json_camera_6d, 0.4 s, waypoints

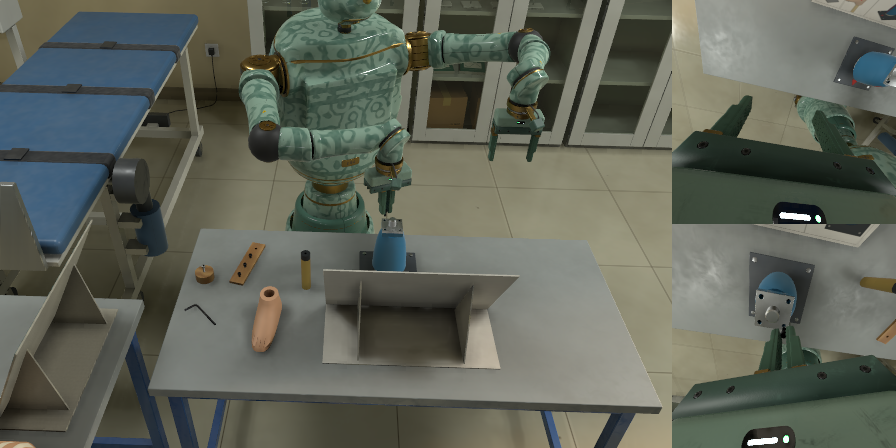R 128 -41 1555, -1 78 62, -93 22 -28, 8. L 440 -172 1513, -1 78 62, -100 -3 2, 85. Base. Camera 1868, 1 -78 -62
{"right": {"position": [0.128, -0.041, 1.555], "rotation": [0.356, 0.582, -0.731, -0.934, 0.216, -0.283], "gripper": 0.008}, "left": {"position": [0.440, -0.172, 1.513], "rotation": [-0.031, 0.619, -0.785, -0.999, -0.026, 0.019], "gripper": 0.085}, "base": [0.000, 0.000, 0.000]}

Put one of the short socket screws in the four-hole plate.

{"right": {"position": [0.128, -0.036, 1.560], "rotation": [0.356, 0.582, -0.731, -0.934, 0.216, -0.283], "gripper": 0.000}, "left": {"position": [0.439, -0.172, 1.513], "rotation": [-0.031, 0.619, -0.785, -0.999, -0.026, 0.019], "gripper": 0.085}, "base": [0.000, 0.000, 0.000]}
